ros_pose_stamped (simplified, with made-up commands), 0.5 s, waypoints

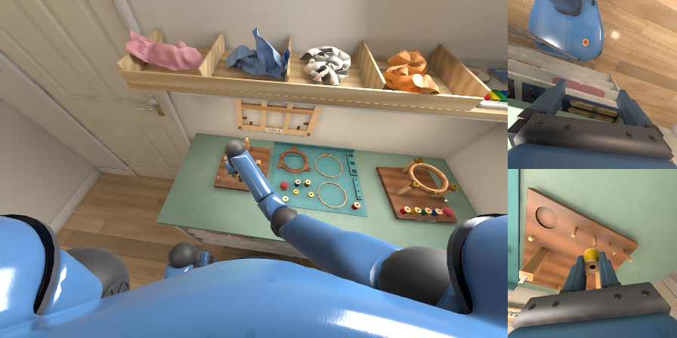R 551 87 941, 15 8 -99, -48 88 0, 26. L 161 212 877, 0 0 -100, 0 100 0, 94. Base. Camera 100 0 1665, 55 0 -84, 0 -100 0
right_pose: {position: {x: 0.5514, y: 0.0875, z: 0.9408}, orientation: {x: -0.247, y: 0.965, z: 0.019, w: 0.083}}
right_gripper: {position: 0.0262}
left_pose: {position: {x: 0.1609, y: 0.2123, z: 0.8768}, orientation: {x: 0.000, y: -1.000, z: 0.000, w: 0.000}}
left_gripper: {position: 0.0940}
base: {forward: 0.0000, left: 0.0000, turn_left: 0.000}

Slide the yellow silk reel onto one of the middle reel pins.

right_pose: {position: {x: 0.5483, y: 0.1389, z: 0.9334}, orientation: {x: -0.310, y: 0.947, z: 0.029, w: 0.082}}
right_gripper: {position: 0.0173}
left_pose: {position: {x: 0.1609, y: 0.2121, z: 0.8768}, orientation: {x: 0.000, y: -1.000, z: 0.000, w: 0.000}}
base: {forward: -0.0002, left: 0.0001, turn_left: 0.000}
